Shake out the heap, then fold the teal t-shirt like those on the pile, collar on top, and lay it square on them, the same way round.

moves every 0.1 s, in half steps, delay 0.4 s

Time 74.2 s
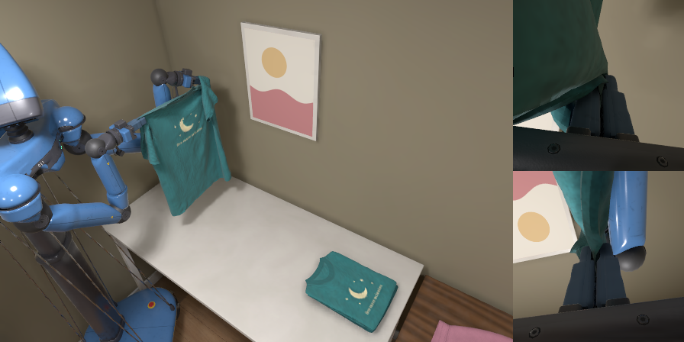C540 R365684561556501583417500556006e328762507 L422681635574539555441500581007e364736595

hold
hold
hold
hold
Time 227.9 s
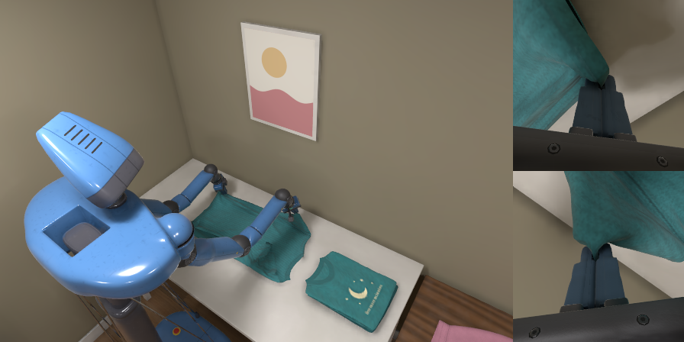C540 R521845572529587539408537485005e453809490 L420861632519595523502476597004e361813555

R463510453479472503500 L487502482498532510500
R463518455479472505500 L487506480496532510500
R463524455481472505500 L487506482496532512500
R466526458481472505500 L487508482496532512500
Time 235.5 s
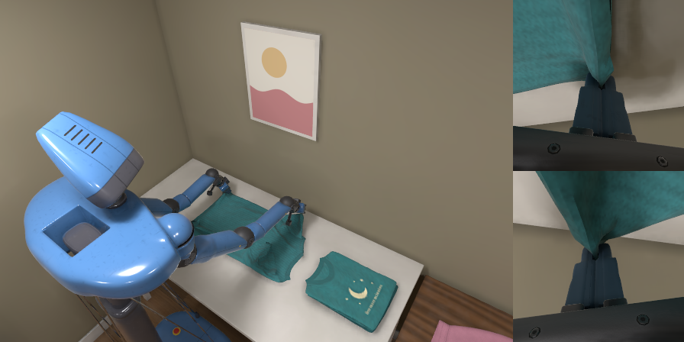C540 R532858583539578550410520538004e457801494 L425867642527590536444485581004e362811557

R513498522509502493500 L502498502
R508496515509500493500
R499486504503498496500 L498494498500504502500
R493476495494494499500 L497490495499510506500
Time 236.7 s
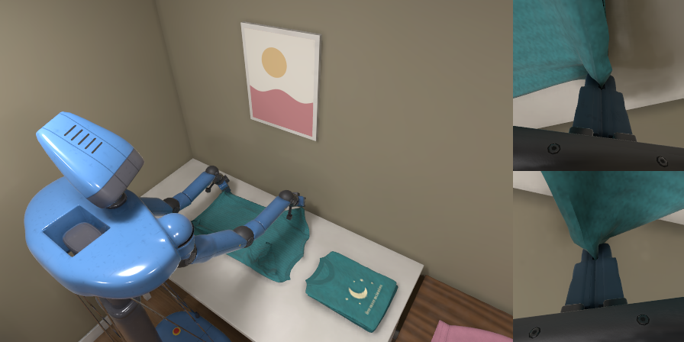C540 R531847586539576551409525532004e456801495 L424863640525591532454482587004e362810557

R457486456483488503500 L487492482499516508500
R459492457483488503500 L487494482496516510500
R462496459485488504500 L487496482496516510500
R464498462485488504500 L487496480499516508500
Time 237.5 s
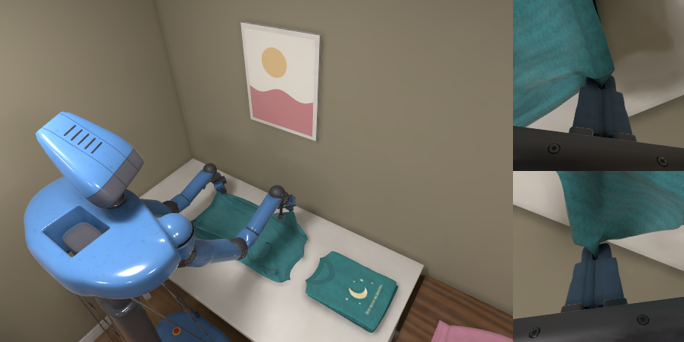C540 R515838570530587539405527513004e449812488 L420859633519595525476480595004e361813555

R493500493 L497500495500504502500
hold
L500500500500500500500
hold
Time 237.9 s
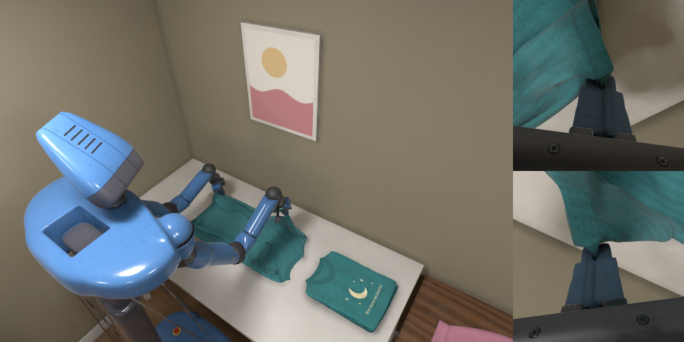C540 R509838562525591534403526503004e447816485 L417859630517596522488480597004e360815553

hold
hold
hold
R495500493498498502500 L498500498500502500500
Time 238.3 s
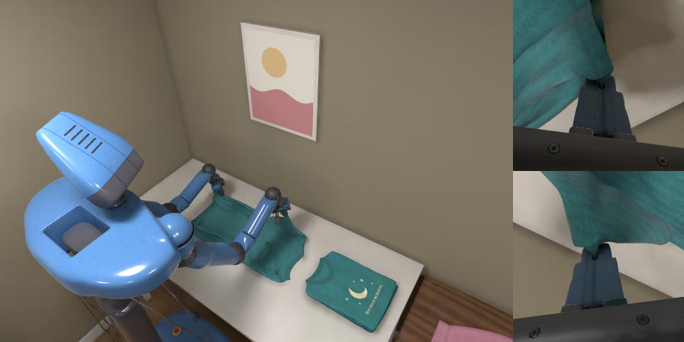C540 R507838561525591532403526501004e446816485 L417859629516596521490480598004e360815553

R490502486496496501500 L495500495500504502500
R481506479493496503500 L493500491497506504500
R476510472491494505500 L492502489497506504500
R473514467489494504500 L490504488497508506500
R471520465489494504500 L490506488497508506500
R471524465489492506500 L492506487495508505500
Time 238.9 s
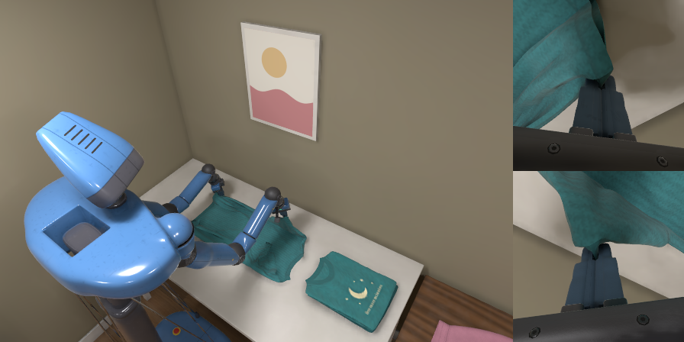C540 R507838560524592532403525499004e446817485 L416859628516596521491480598004e359815553

R471526467489492506500 L492508487495508505500
R473530467487492506500 L492508489495508505500
R473534467487492508500 L490510488495510505500
R473542467486492510500 L491512490495510505500
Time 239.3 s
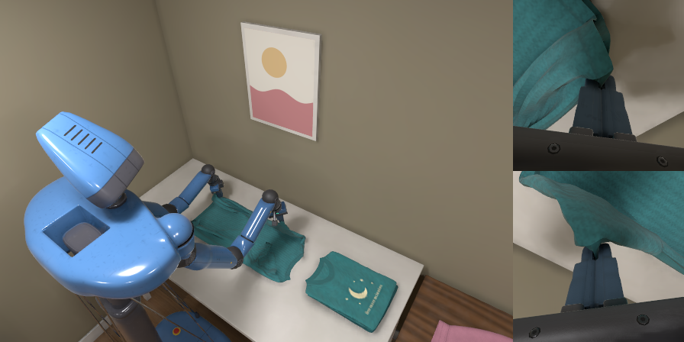C540 R501841553520595526403522493004e443820482 L414860626514597518497482598004e359816552

R475548467486494510500 L491514490495508505500
R476548472489494508500 L493514491495508505500
R478548474489494506500 L493514491497508506500
R485538481491494505500 L495510493497506504500
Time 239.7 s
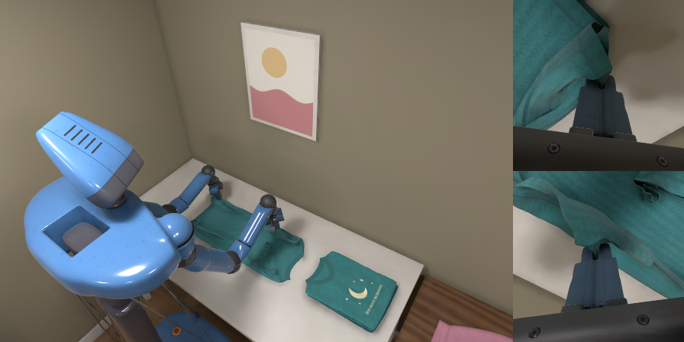C540 R495848546513597518402516485004e441823478 L412862623511598513504486599004e359816552

R490526488495496503500 L497508495
R495512493498500502500
R498504498498500502500
hold
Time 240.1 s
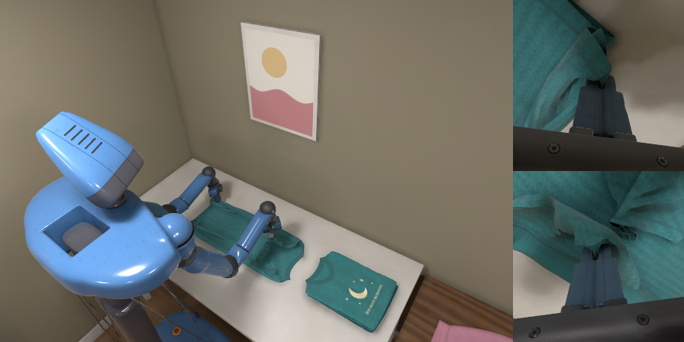C540 R490857540507599510402509480004e438826475 L411865622508599510510489599004e359816552

hold
hold
hold
hold
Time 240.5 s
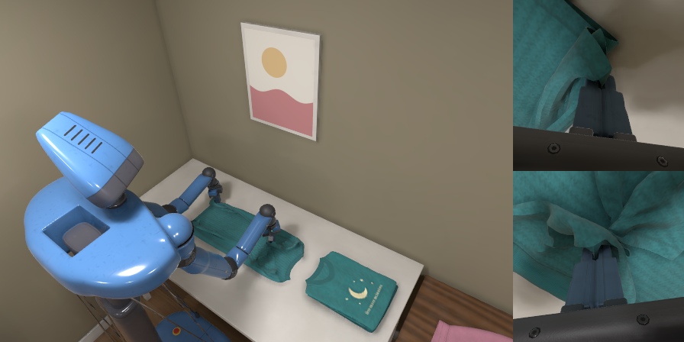C540 R488862538505600506403506478004e437826474 L411866621507599509512490599004e359816552

R500498500
L498500500500502502500
R498500498500496500500 L498500498500506502500
R497502495500490500500 L497500495500512502500
R493502493500484500500 L493502491497520504500
R492504489498478500500 L492502489497528504500
R490506486496474499500 L490504488497534506500
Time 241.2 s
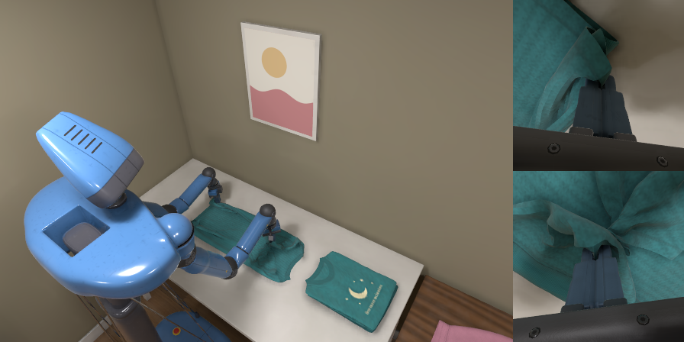C540 R488862538505600506403506478004e437826474 L410867621507599509512490599004e359816552

R490506486496472499500 L488504486497538506500
R490506488498472500500 L490504486497536506500
R490506488498474500500 L490502488497532506500
R491504490498480500500 L493500491497526504500
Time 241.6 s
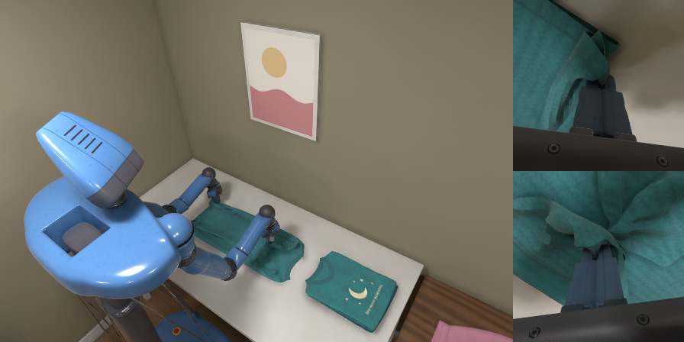C540 R487863536504600506406506467004e436827473 L409867619506600507526492596004e358817551

R495502493498488500500 L495500493500516502500
R499500496500494500500 L496500497500508502500
hold
L500500500
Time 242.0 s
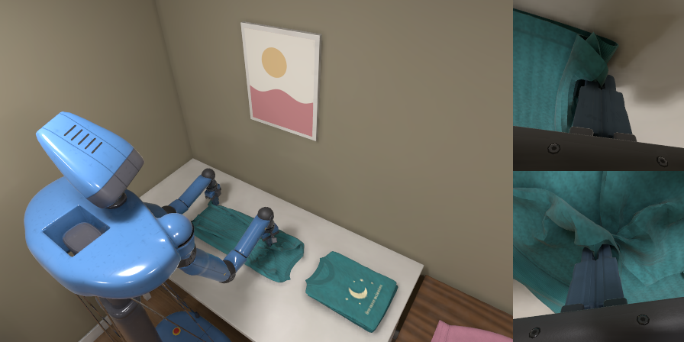C540 R485864534504600505415506448004e435829471 L407868616503600503551496586004e358818551

hold
hold
hold
hold
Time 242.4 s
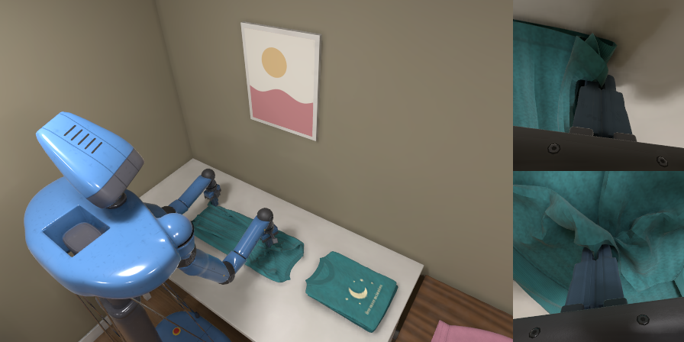C540 R484865533504600505418506443004e434829470 L406868616502600503558497581004e358818550

hold
hold
hold
hold
hold
hold
R500500500500500500525 L500500500500500500524
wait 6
R498498500 L498498500
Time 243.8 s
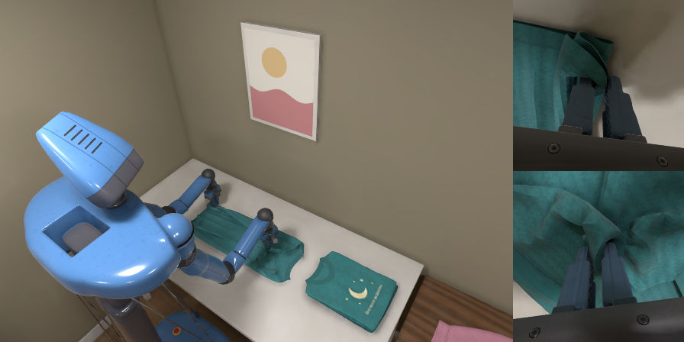C540 R484865533504600505418506444014e434829470 L407868616502600503558497582016e358818550

L498498498
R496500497
R497500495 L497500495
R497500493 L495500495
R493498491 L491498490
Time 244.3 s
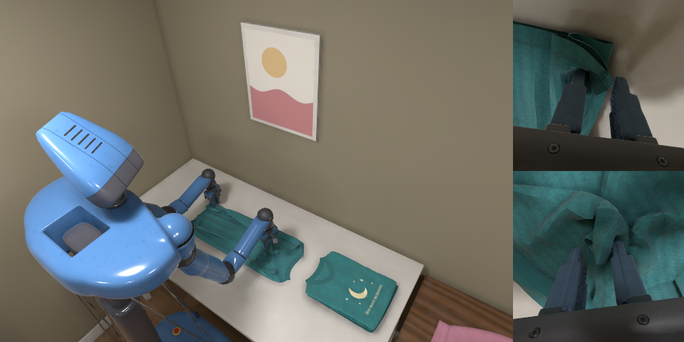C540 R484865533504600505418506444029e434829470 L406868616502600503558497582028e358818550

R487496482 L485496479
R482492477 L480492472
R482486477503500496500 L480486474503498496500
R483478479509500493500 L484478477505494495500
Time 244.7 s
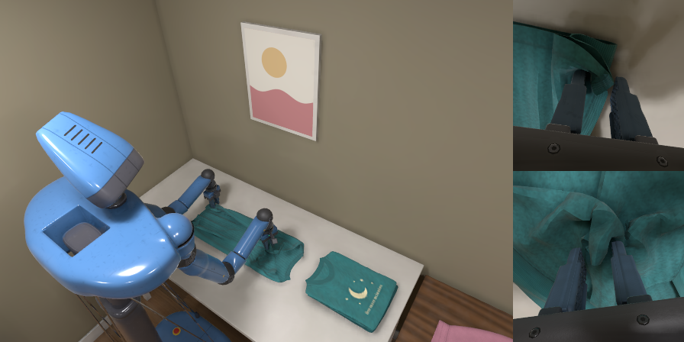C540 R484865532504600505418506444029e433829470 L406868615502600503558497582028e357818550

R486462484514500490500 L485464479507490493500
R492448489514498488500 L488450484510488491500
R493440491514498488500 L490440488510486491500
R495442493514500490500 L491442490507488493500
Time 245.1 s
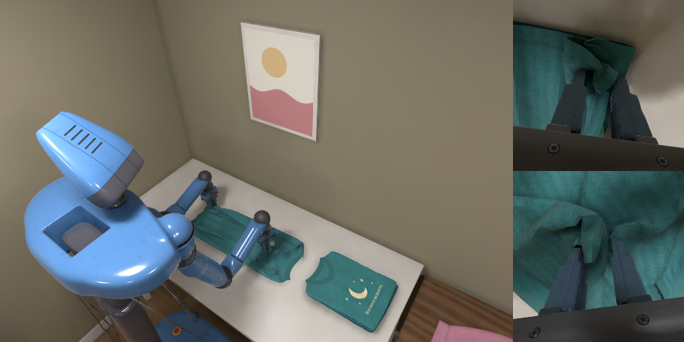C540 R480863528505600506418507444029e430832466 L402866610503600504557495582028e354823545

R497456495509500493500 L495456493505492495500
R498472498505500497500 L498472498503496496500
R500486500502500498500 L500488500
hold
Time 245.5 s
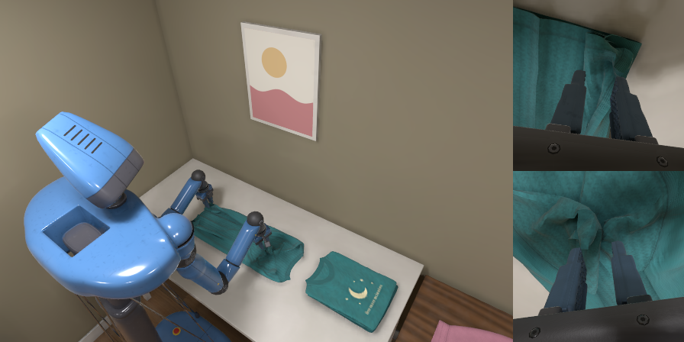C540 R478854525512598515419519444029e426834461 L400858607508599510550488586028e350827540

hold
hold
hold
R491500505502502500531 L496498501500494500532
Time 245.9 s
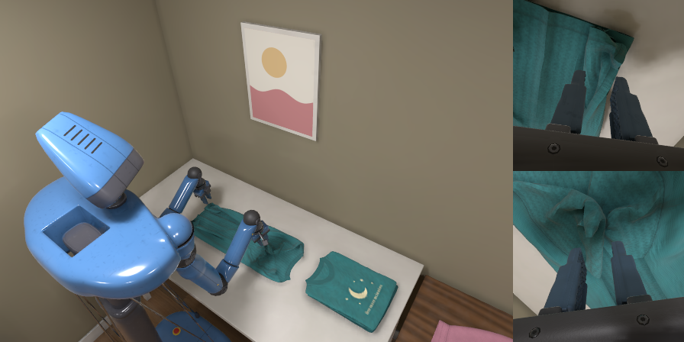C540 R478846524516596522420526446029e426834460 L399849605511598514545483588028e350827540

R480500511 L491498507500488498500
R467498517504504503500 L484500512501478496500
R454498523505506505500 L479500515499470496500
R447498528507506505500 L477500518499466494500
R442498531507506505500 L476498520499464494500
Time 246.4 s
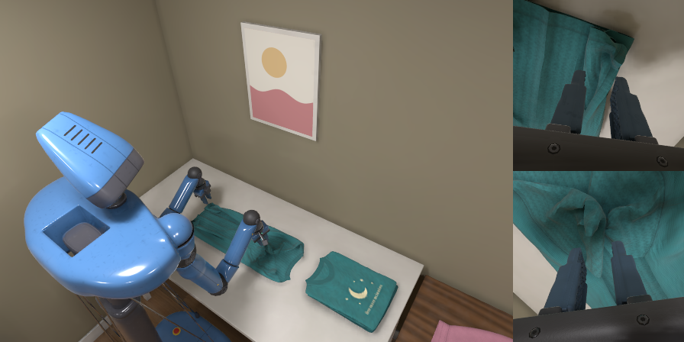C540 R477846525516596522420526446029e426834460 L399849606511598514544483588028e350827540

R442498531507508505500 L475498518499462494500
R442498531507508505500 L477498518501462494500
R442500531509506506500 L479500517501462494500
R442500529509506506500 L479500517499462494500
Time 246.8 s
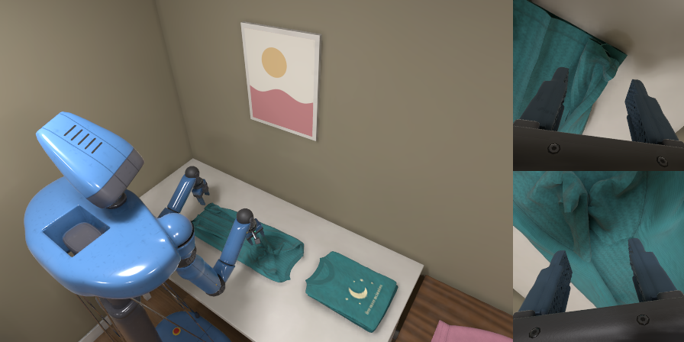C540 R468845529515596525417526450060e423835460 L394849609511598516524482595060e348827540

R442498529507508505500 L479500515499462496500
R442498529507508505500 L479498515499462496500
R444498529507506505500 L482498513499464494500
R444500529507506507500 L484500512501464494500
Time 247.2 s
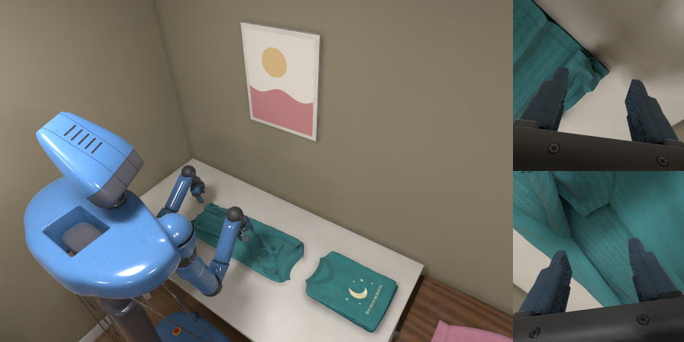C540 R455845537513595530414526456060e419835460 L389849613511598519495482598060e346828541

R442498529509506506500 L486500510501462494500
R443498527509506506500 L486498510499462494500
R445500527507506507500 L486498510499464494500
R445500527505508507500 L489500508499464496500
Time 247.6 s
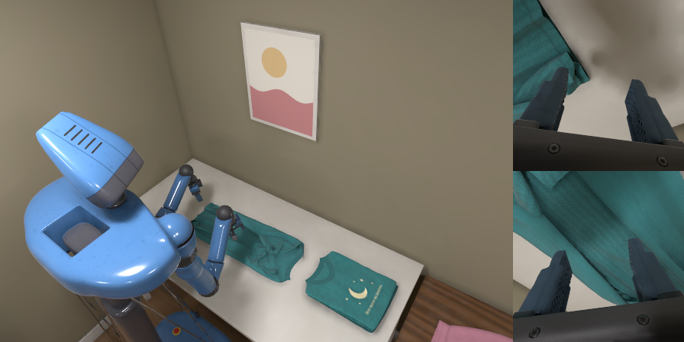C540 R442845543511593534410524463060e416836460 L385849616509597521466484593060e344827542

R443500525503506507500 L489502506499464496500
R443502525501506508500 L489500504499464496500
R445504525501506508500 L489500504499466496500
R445504525501506508500 L491500505499466496500
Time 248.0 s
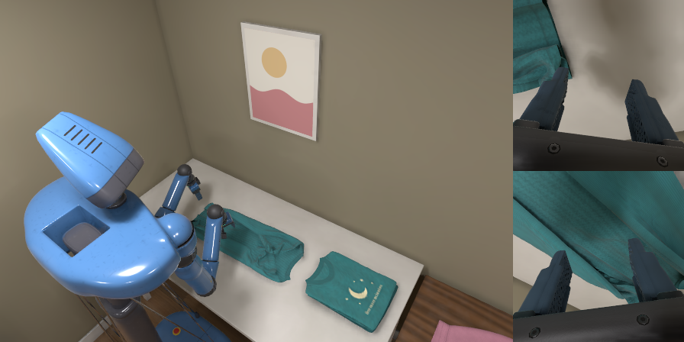C540 R430845549509592539408522469060e413836461 L382849619508597523441486579060e344828542

R443504523501506508500 L491502505499466496500
R443506523501504508500 L491502503499466496500
R445506523501504508500 L491502503499466496500
R445506523501506508500 L491502503499466494500
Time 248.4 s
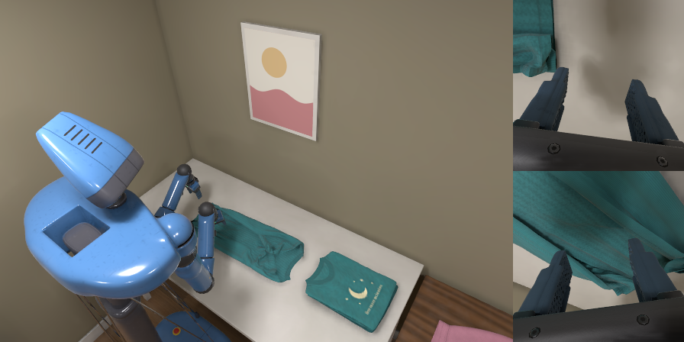C540 R417846555506592540405517474060e410835464 L380849620504597523421489560060e343827543

R443508523501506508500 L490502500499466494500
R445508523501506508500 L490504500499466496500
R445510523501506508500 L492504501499464496500
R446510521501506508500 L494504499499466496500
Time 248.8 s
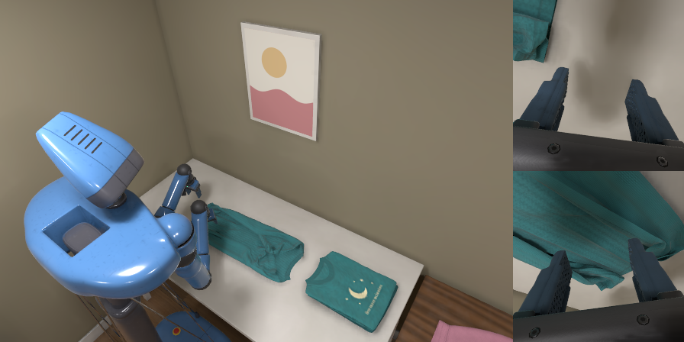C540 R405847560502592540403512478060e407834468 L378850621501597523408493537060e343827543

R448508520501506508500 L496504497499468496500
R454508519501504508500 L496502497499470496500
R465506515501502506500 L496502497498478498500
R476504508499502504500 L498502500498486498500
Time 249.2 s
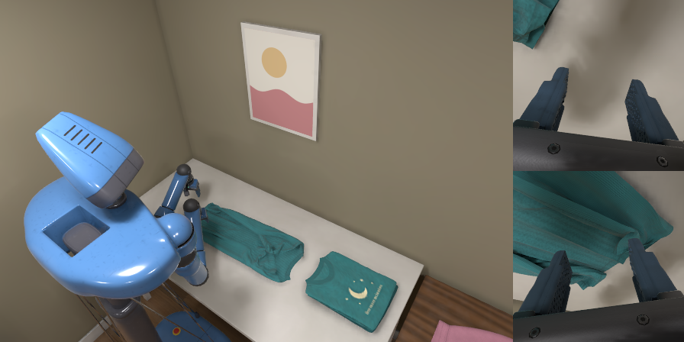C540 R393849566499592540402506483060e404832472 L376851621499597522401497511060e343827543

hold
hold
L500498498
hold
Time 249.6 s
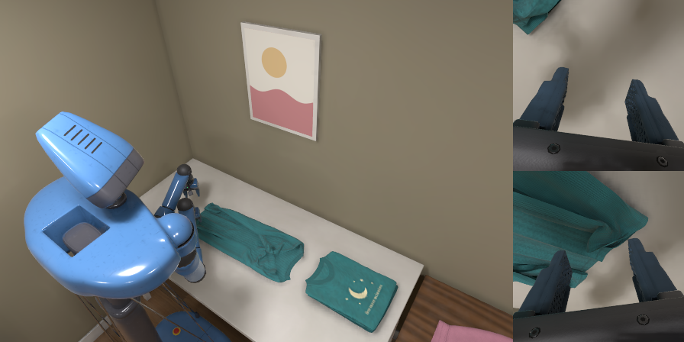C540 R384851570495591540401501486060e401831475 L375851621498598521400499491060e343827543

hold
hold
B499501499
B498504495
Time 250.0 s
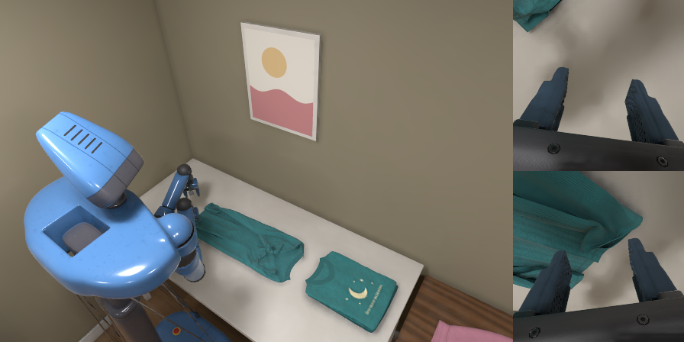C540 R382851570495592540401500487060e401830475 L375851620498598521401500487060e343827544

R498500500 B496509488
B493515482
B490520477
B488525472
B487528466
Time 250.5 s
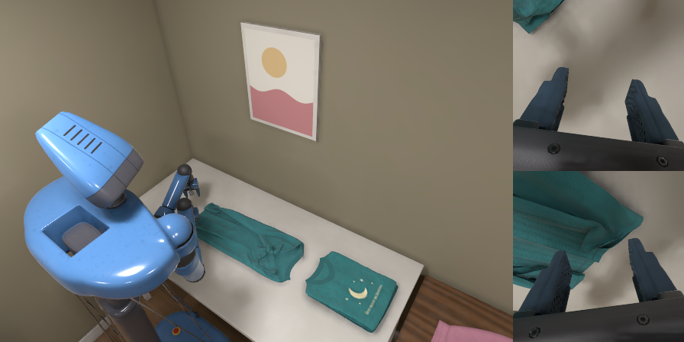C540 R382851570495591540401500488060e400830475 L376851620498598521401500488060e343827544

B485532461
B484535457
B482539454
B481541451
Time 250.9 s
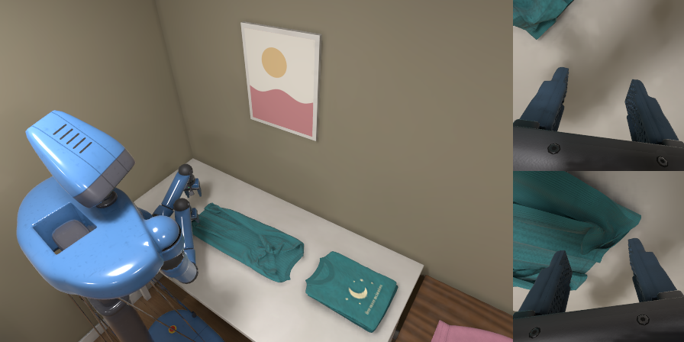C540 R380851570498591540400500496060e392830474 L378851621499598521400500496060e340827546

B480544448
B480545446
B480546445
B480546445
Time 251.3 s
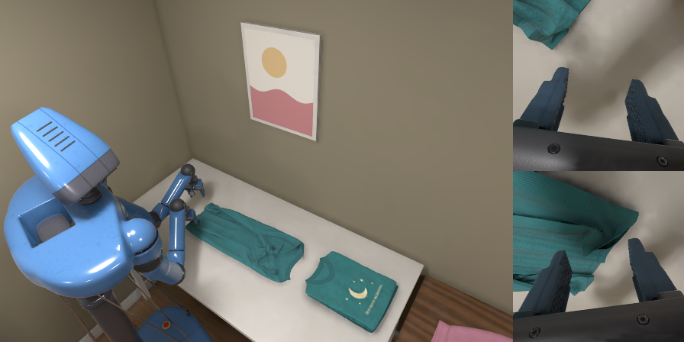C540 R378851569503591540400500509060e378830473 L383851620502598521400500509060e335827551

B479547444
B479546445
B480545446
B481543449
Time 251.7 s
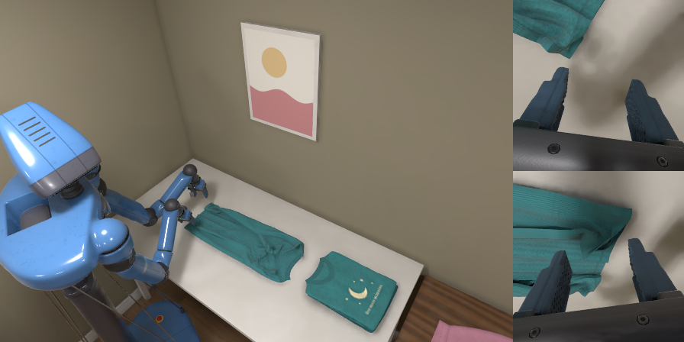C540 R375851570510591539403500526060e359830474 L388851619506598520403500526060e330827559

B482541451
B483538454
B484535458
B485531462
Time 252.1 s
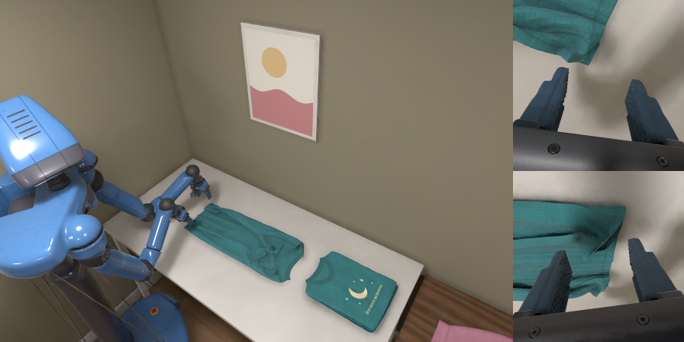C540 R373851570517591537409500541060e341830479 L394851617509598519409500542060e327827567

B487527467
B489523472
B491519478
B493514483
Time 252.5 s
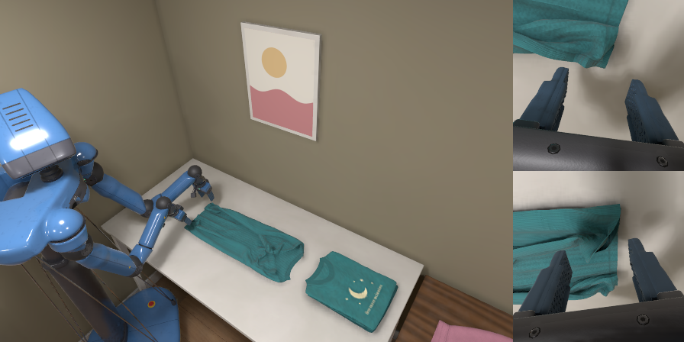C540 R371851571521592534415500552060e326830485 L398852615511598518415500552060e325827574

B496508489
B498503495
hold
hold
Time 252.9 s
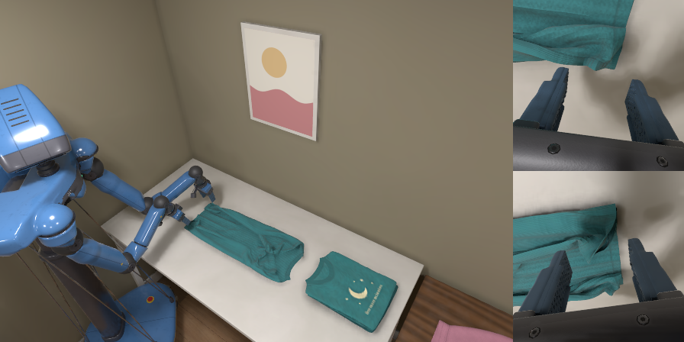C540 R370851572524591532420500560060e318830490 L400851613513598516420500560060e324827579

hold
hold
hold
R499506504498500500500 L499508504498500500500
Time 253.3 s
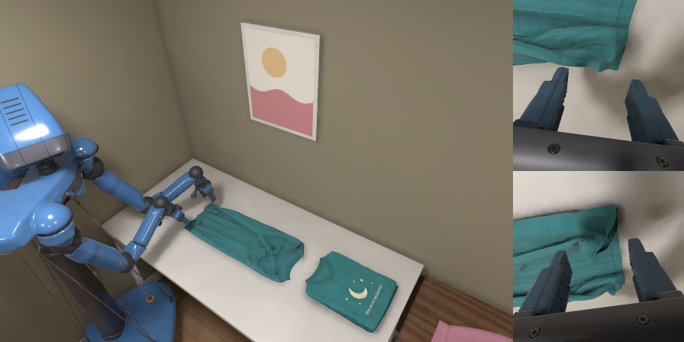C540 R370851572525591532421500561060e316830491 L401851612513598516421500561060e324827580

R501516508498502498500 L499516506494500501500
R502526512497502495500 L498528512490500500500
R501534516493502495500 L499536516486500500500
R503538519493504495500 L497540518484500501500
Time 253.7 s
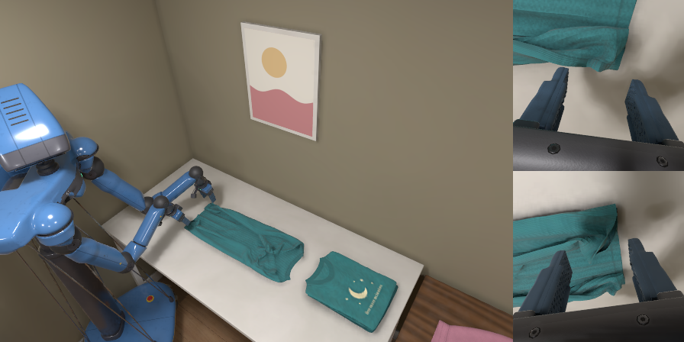C540 R370851572525592532421500561060e316830491 L401852612513598516421500561060e324827580

R503538517493504495500 L498538514484502501500
R502536511493502495500 L501536508486502502500
R503532507494502497500 L501534504490500500500
R504528503 L500530502
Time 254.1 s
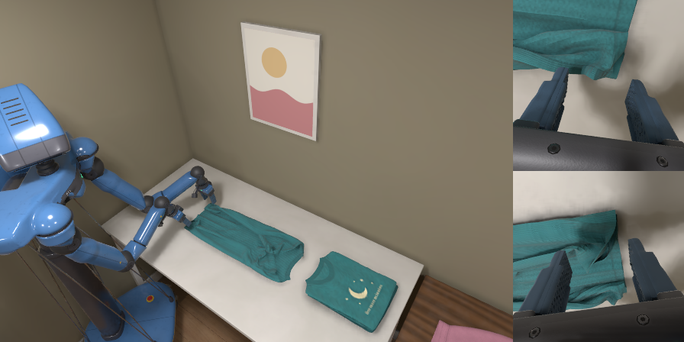C540 R370857574527592529422504562060e315830493 L400857614512599509421504561060e323827582

R502526502 L500526500
R502524502 L500522500500500500500
R500520502 L500518500
R500512500 L500514500
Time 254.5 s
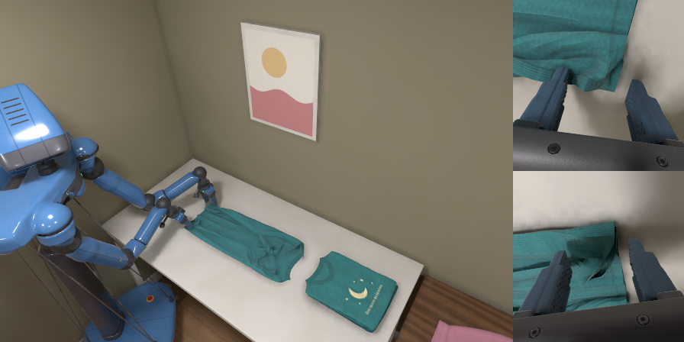C540 R371866577531592523424510564060e315829495 L400867617511599498421510561060e323826585

R500508500 L500508500
hold
hold
hold
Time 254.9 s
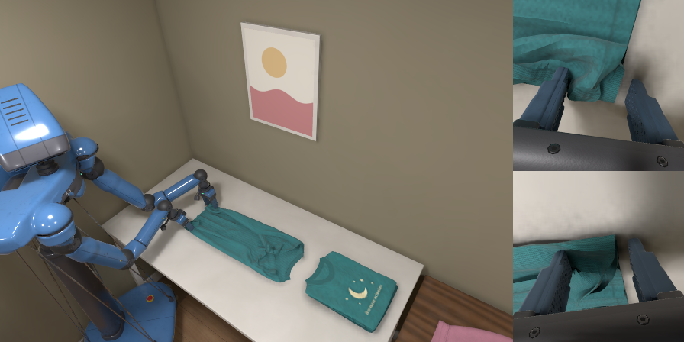C540 R371871578531592523424510564060e315829495 L401871617511599498421510561060e322827585

hold
hold
R500504500500500500497 L500502500500500500497
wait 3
R502504500498500498497 L500502500500500502497
hold
